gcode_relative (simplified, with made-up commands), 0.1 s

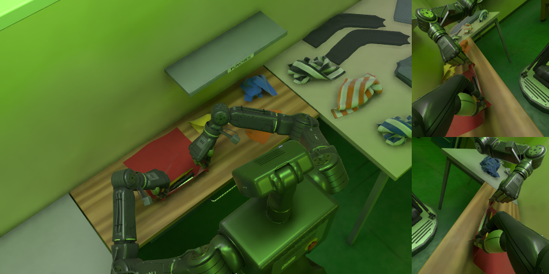R 444 -62 864, -8 0 -100, -1 100 0, 0, tips 15 39 125, 17 51 126, 7 45 63, -10 43 56, -22 42 51. L 445 127 864, -7 0 -100, 1 100 0, 0, tips 15 -40 125, 16 -54 126, 6 -45 63, -10 -43 56, -22 -42 51. Base. Camera -325 439 2433, 46 -31 -83, -62 -79 -5

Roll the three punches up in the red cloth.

T1 G91 G1 X4.7 Y0.1 Z1.4 A-0.2 B0.8 C0.1 S0.0
T2 G91 G1 X4.0 Y-0.6 Z1.2 A-0.2 B0.8 C0.0 S0.0
